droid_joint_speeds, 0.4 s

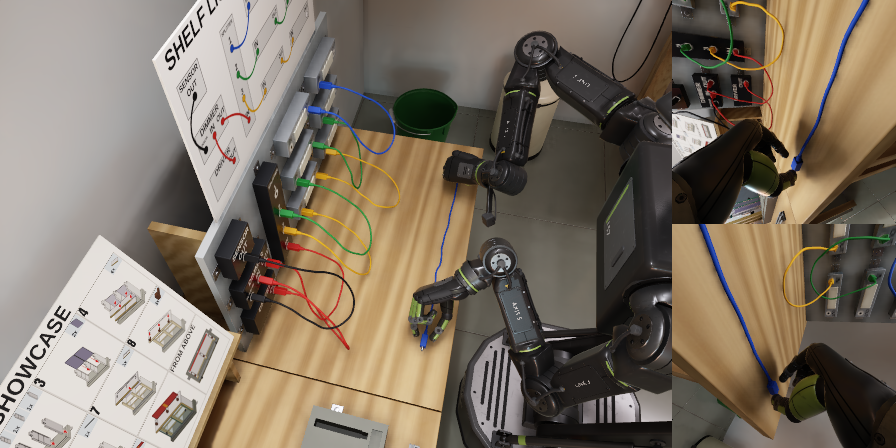R joints 97 44 -124 132 36 -107 78, 399 -291 25, -1 -71 -71, 100 -1 -1, 10, tips 15 29 124, 16 64 125, 6 44 74, -10 41 67, -22 39 60. L joints 15 0 -38 124 -49 -112 -10, 404 172 27, 2 71 -71, -100 4 1, 10, tips 15 -29 124, 16 -65 126, 6 -43 75, -10 -40 66, -21 -39 60. Torso joints 347. Base. Camera 399 674 1066, 20 -56 -80, -96 -28 -5

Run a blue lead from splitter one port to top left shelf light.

[-0.07, -0.02, -0.04, -0.04, -0.08, 0.04, 0.02, 0.89, 0.000, 0.000, 0.000, 0.000, 0.000, 0.000, 0.000, 0.000, 0.000, 0.000, 0.000, 0.000, 0.000, 0.000, 0.000, -0.07, 0.03, 0.00, -0.04, 0.02, 0.09, 0.08, 0.90, 0.000, 0.000, 0.000, 0.000, 0.000, 0.000, 0.000, 0.000, 0.000, 0.000, 0.000, 0.000, 0.000, 0.000, 0.000, 0.000, 0.000, 0.000, 0.000]
